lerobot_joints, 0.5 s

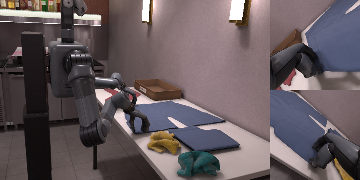R joints 1 39 -55 130 -14 -77 65, 409 -90 818, 5 0 -100, 100 2 5, 36, tips 17 21 123, 26 73 125, 6 73 125, -15 74 121. L joints -5 54 -18 115 25 -55 37, 522 343 820, 3 1 -100, -100 -2 -3, 36, tips 17 -20 124, 26 -73 125, 6 -73 125, -15 -74 121. Torso joints 660. Base. Camera -94 -1245 1367, 37 90 -25, 93 -37 4
{"right_j1.pos": 0.8, "right_j2.pos": 39.3, "right_j3.pos": -55.0, "right_j4.pos": 129.6, "right_j5.pos": -13.7, "right_j6.pos": -77.4, "right_j7.pos": 64.8, "right_grip.pos": 37, "right_thumb_x.pos": 17.1, "right_thumb_y.pos": 20.7, "right_thumb_z.pos": 123.0, "right_index_x.pos": 25.9, "right_index_y.pos": 72.8, "right_index_z.pos": 124.9, "right_middle_x.pos": 5.6, "right_middle_y.pos": 72.7, "right_middle_z.pos": 124.7, "right_ring_x.pos": -15.0, "right_ring_y.pos": 73.8, "right_ring_z.pos": 121.2, "left_j1.pos": -5.4, "left_j2.pos": 53.5, "left_j3.pos": -17.6, "left_j4.pos": 115.0, "left_j5.pos": 24.6, "left_j6.pos": -54.7, "left_j7.pos": 37.5, "left_grip.pos": 38, "left_thumb_x.pos": 17.1, "left_thumb_y.pos": -20.4, "left_thumb_z.pos": 123.7, "left_index_x.pos": 25.9, "left_index_y.pos": -73.3, "left_index_z.pos": 125.3, "left_middle_x.pos": 5.6, "left_middle_y.pos": -72.7, "left_middle_z.pos": 125.0, "left_ring_x.pos": -15.0, "left_ring_y.pos": -73.7, "left_ring_z.pos": 121.1, "t1.pos": 660.1, "forward.pos": 0.0, "left.pos": 0.0, "turn_left.pos": 0.0}

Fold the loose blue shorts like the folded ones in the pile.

{"right_j1.pos": 0.8, "right_j2.pos": 39.1, "right_j3.pos": -55.1, "right_j4.pos": 128.9, "right_j5.pos": -13.8, "right_j6.pos": -76.8, "right_j7.pos": 64.9, "right_grip.pos": 38, "right_thumb_x.pos": 17.0, "right_thumb_y.pos": 20.7, "right_thumb_z.pos": 124.0, "right_index_x.pos": 25.9, "right_index_y.pos": 72.9, "right_index_z.pos": 125.4, "right_middle_x.pos": 5.6, "right_middle_y.pos": 72.8, "right_middle_z.pos": 125.2, "right_ring_x.pos": -15.4, "right_ring_y.pos": 73.6, "right_ring_z.pos": 121.2, "left_j1.pos": -5.2, "left_j2.pos": 53.1, "left_j3.pos": -18.1, "left_j4.pos": 114.1, "left_j5.pos": 24.2, "left_j6.pos": -54.1, "left_j7.pos": 37.4, "left_grip.pos": 38, "left_thumb_x.pos": 16.1, "left_thumb_y.pos": -20.5, "left_thumb_z.pos": 123.7, "left_index_x.pos": 25.9, "left_index_y.pos": -73.2, "left_index_z.pos": 124.3, "left_middle_x.pos": 5.6, "left_middle_y.pos": -73.7, "left_middle_z.pos": 124.0, "left_ring_x.pos": -15.4, "left_ring_y.pos": -73.5, "left_ring_z.pos": 121.1, "t1.pos": 659.7, "forward.pos": 0.0, "left.pos": 0.0, "turn_left.pos": 0.0}
